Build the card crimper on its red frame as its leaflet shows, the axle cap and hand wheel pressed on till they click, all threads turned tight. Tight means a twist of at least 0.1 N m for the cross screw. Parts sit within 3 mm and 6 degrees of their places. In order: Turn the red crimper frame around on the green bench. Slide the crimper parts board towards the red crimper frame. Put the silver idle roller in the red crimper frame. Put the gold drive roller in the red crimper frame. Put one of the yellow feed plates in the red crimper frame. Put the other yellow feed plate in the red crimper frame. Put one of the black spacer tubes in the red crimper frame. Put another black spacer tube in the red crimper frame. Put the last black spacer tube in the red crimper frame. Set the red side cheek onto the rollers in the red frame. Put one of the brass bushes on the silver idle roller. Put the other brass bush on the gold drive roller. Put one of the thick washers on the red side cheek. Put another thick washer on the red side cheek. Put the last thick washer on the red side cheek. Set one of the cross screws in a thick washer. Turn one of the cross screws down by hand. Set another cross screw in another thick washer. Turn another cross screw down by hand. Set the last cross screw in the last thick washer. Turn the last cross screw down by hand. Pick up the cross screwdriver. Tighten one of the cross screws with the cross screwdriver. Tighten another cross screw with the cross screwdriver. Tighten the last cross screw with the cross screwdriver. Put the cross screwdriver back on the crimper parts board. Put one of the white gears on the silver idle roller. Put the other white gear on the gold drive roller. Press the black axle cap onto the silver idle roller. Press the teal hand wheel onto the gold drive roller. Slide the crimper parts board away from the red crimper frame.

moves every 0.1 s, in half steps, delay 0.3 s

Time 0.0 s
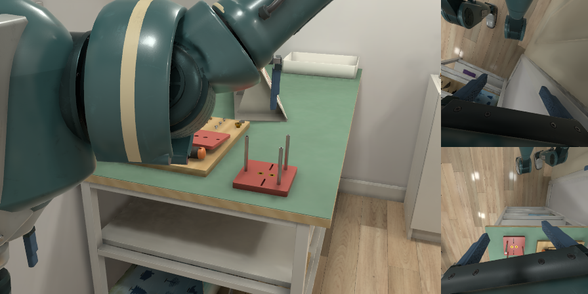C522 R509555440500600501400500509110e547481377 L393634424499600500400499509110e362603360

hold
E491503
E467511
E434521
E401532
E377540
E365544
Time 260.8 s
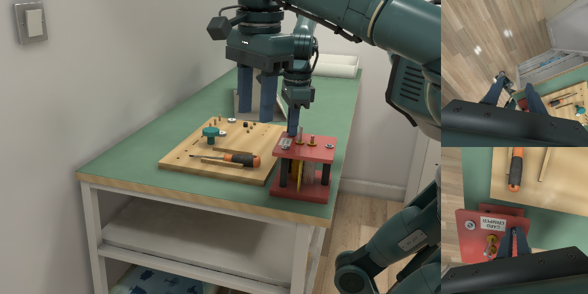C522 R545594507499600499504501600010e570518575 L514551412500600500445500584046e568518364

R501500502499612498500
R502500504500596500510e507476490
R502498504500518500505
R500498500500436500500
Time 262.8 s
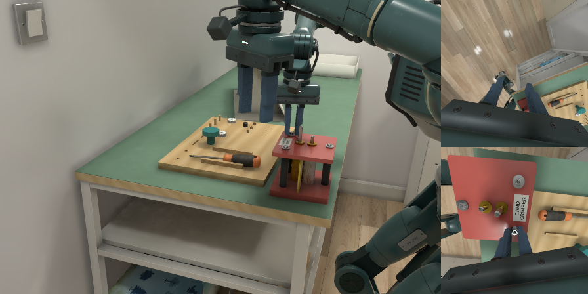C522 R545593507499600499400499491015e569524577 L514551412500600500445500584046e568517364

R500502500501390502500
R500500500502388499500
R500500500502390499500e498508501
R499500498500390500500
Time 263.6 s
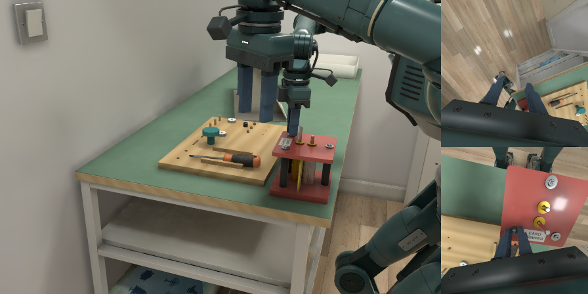C522 R545593507500600499518499402015e569529578 L514551412500600500445500584046e568517364

R500500500499604498500
R500500500499612498500
R500500500500612500500
R501500502500610500500e502486499
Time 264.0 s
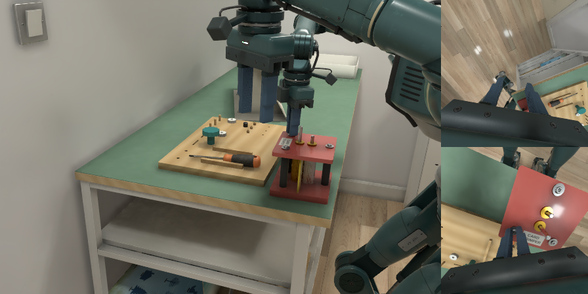C522 R545593507499600499514499401010e569529578 L514551412500600500445500584046e568518364

R501500502500610500500
R501500502500612500500
R501500502500612500500
R501500502500612500500e503484497
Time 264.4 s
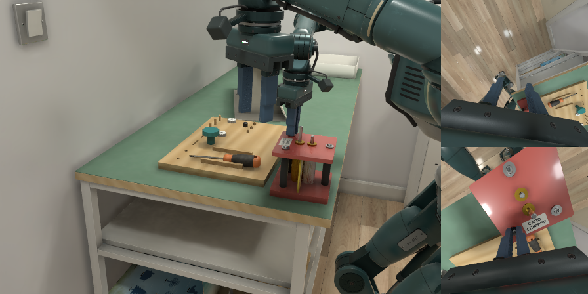C522 R545593507499600499437499422010e569527577 L514551412500600500445500584046e568517364

R501500502500612500500
R501500502500610500500
R502500504499610498500e503484497
R502500504499612498500
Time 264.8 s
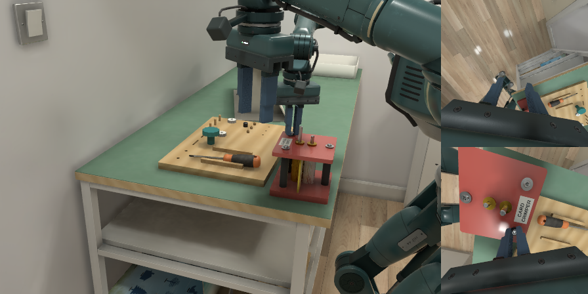C522 R545594507499600499400499495010e569525577 L514551412500600500445500584046e568517364

R502500504500612500500
R502500504502610499500
R503500503501610497500
R503500503499612498500e504480494
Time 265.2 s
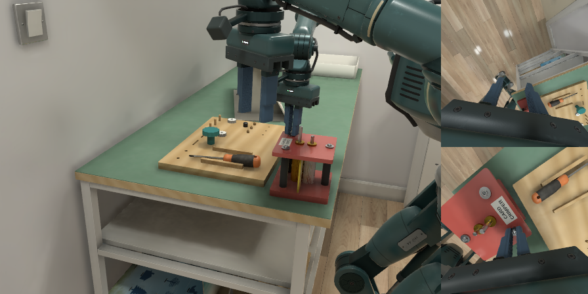C522 R545594507499600499429500571010e569521576 L514551412500600500445500584046e568517364

R503500503500612500500
R503500503502610499500
R503500501501610497500
R503500501499612498500e505478491
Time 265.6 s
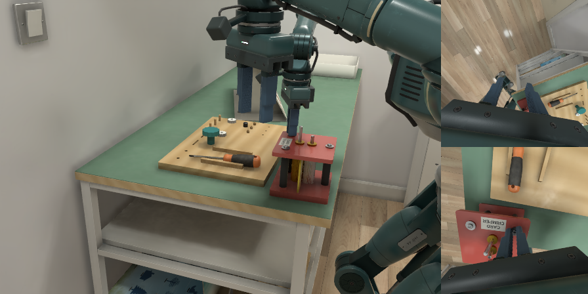C522 R545594507499600499505501600010e570518575 L514551412500600500445500584046e568517364

R503500501499612498500
R503500501499602498500
R503500501500564500500
hold
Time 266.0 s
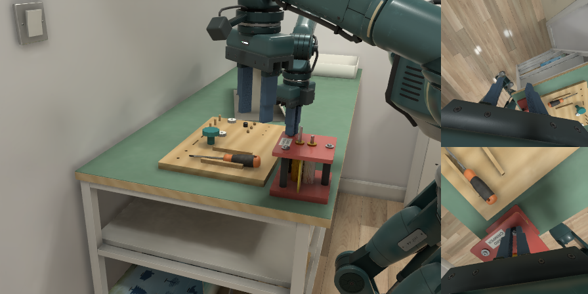C522 R545594507499600499577502564010e571514573 L514551412500600500445500584046e568517364

hold
hold
R503500501502454499510
R503500501502408499505
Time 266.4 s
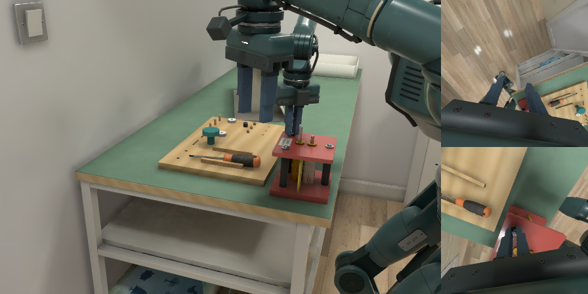C522 R545594507499600499596502530010e571512572 L514551412500600500445500584046e568518364

R503500501502388499500
R503500501500386500500e497518508
R503500501500386500500
R503500501502386499500
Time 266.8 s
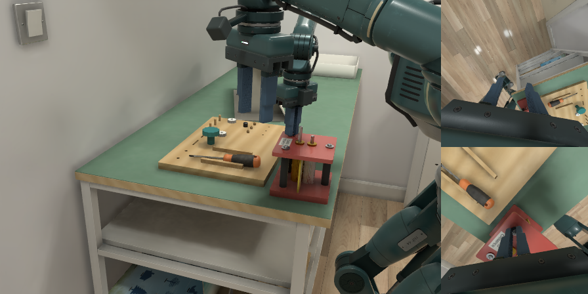C522 R545594507499600499575501566010e571514573 L514551412500600500445500584046e568518364

R500498500502386499500
R498500501500388500500
R500500500500390500500e499514507
R500500500500388500500
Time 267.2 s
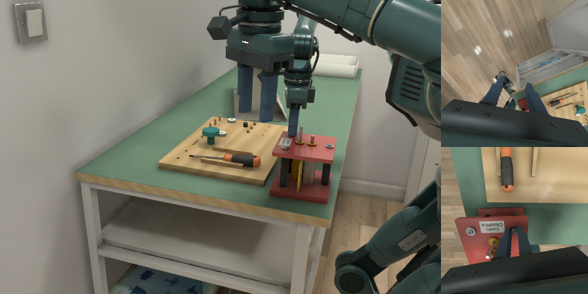C522 R545594507499600500500500600015e570518575 L514551412500600500445500584046e568517364

R499500498500388500500
R500500500500390500500e498510501
R500500500500390500500
R500500500500390500500
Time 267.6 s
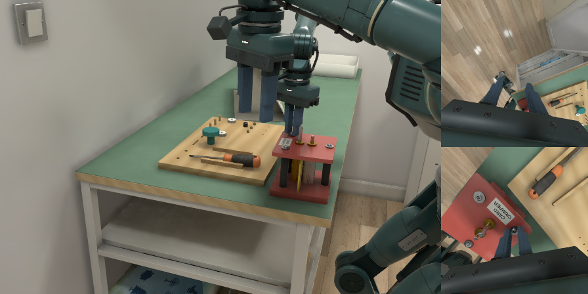C522 R545593507499600499426500567015e569521576 L514551412500600500445500584046e568517364

R500500500500390500500
R500500500501388502500
R500500500501388502500e499510503
R500500500500388500500
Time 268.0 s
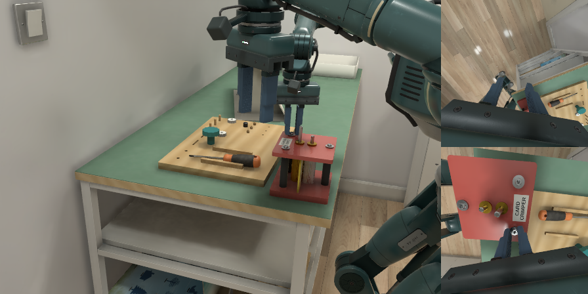C522 R545593507500600499400500491015e569524577 L514551412500600500445500584046e568517364

R500500500500390500500
R500500500500390500500e500504500
R500500500500388500500
R500500500501390502500
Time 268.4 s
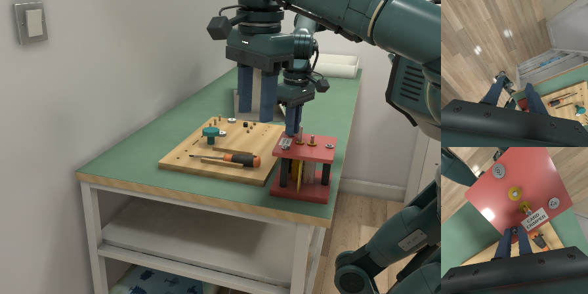C522 R545593507499600499440499420015e569527578 L514551412500600500445500584046e568517364

R500500500501390502500
R500500500502404499485
R500500500502482499500
R500500500500564500500e500486496
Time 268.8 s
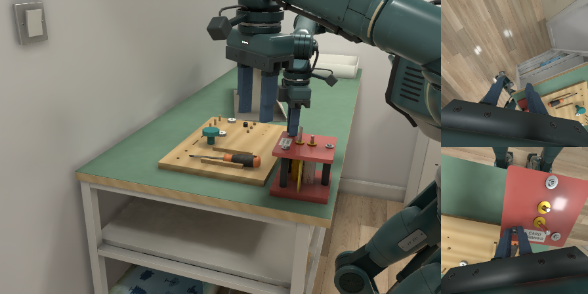C522 R545593507499600499519499402015e569529578 L514551412500600500445500584046e568518364

R500500500500604500500
R500500500500612500500
R500500500500610500500
R500500500500610500500
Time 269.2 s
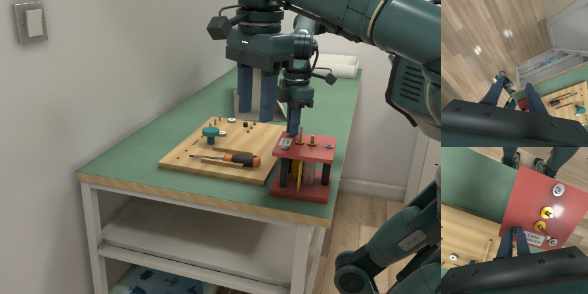C522 R545593507499600499514499401010e569529578 L514551412500600500445500584046e568517364

R501500502500612500500e503488501
R499500503498612501500
R501500502500610500500
R501500502500610500500e502482495
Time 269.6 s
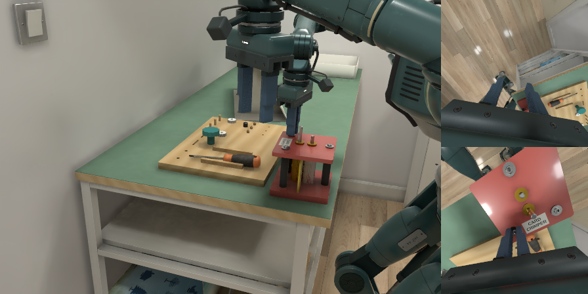C522 R545593507499600500436499423010e569527577 L514551412500600500445500584046e568517364

R501500502500610500500
R501500502499612498500
R502500504499610498500
R502500504500610500500
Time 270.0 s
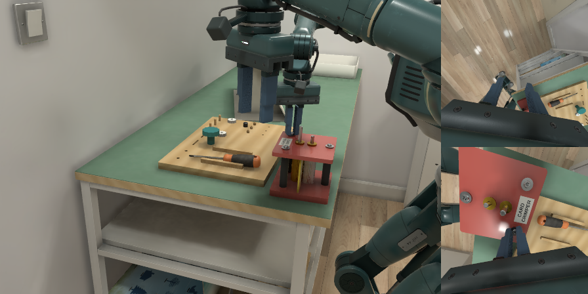C522 R545593507499600499400499495010e569525577 L514551412500600500445500584046e568517364

R502500504502612499500e502480495
R502500504501612497500
R503500503499612498500
R503500503500610500500
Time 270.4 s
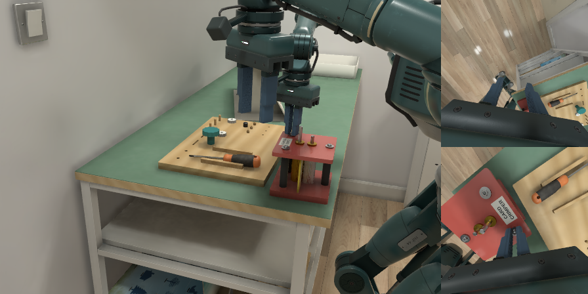C522 R545593507499600499429500570010e569522576 L514551412500600500445500584046e568517364

R503500503500610500500e504482494
R503500503501610497500
R503500501501610497500e502480490
R503500501499612498500
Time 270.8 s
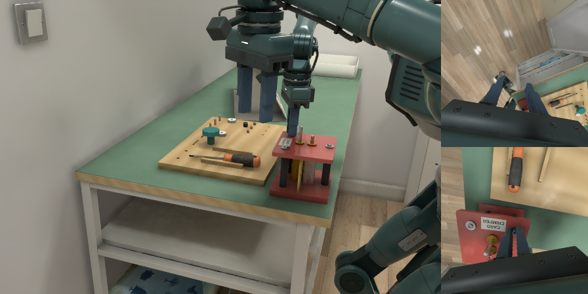C522 R545593507498600499504501600010e570519575 L514551412500600500445500584046e568517364

R503500501499612498500
R503500501499596498510e504478489
R503500501502518499505
R501500502502436499500
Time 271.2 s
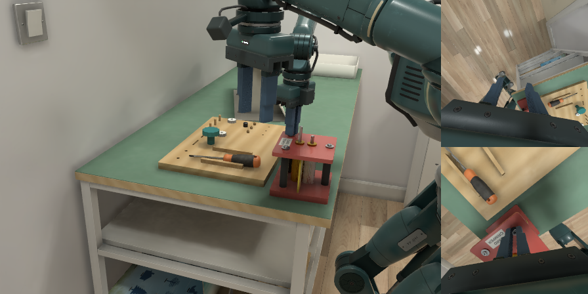C522 R545593507499600499577502564010e570515574 L514551412500600500445500584046e568517364

R500500500500396500500
R500500500500388500500
R500500500500390500500
R499500498500390500500
